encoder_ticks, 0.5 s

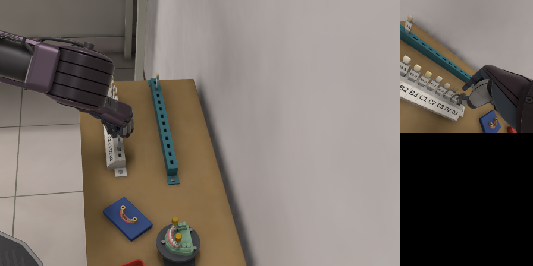R joints 85 33 -131 118 -157 80 -49, 457 -135 78, 10 -4 -99, 93 -35 11, 6, tips 13 26 105, 13 53 106, 5 37 59, -8 35 54, -18 34 48. Torso joints 827. Base. Camera 215 -922 908, 35 62 -70, 92 -38 12
3018,2424,561,3391,266,2963,1496,6,13,26,105,13,53,106,5,37,59,-8,35,54,-18,34,48,827,0,0,2048

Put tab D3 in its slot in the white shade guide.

3083,2283,599,3249,415,2895,1434,6,13,26,105,13,52,106,5,37,62,-8,34,55,-18,33,48,828,0,0,2048
